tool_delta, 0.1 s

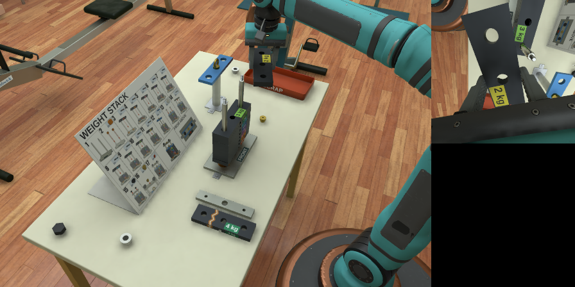R 135 598 929, 0 100 0, -100 0 5, 54. Base. Camera 914, 0 71 71, 100 0 0

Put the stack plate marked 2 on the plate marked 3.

R542552478500500531494 B500500500
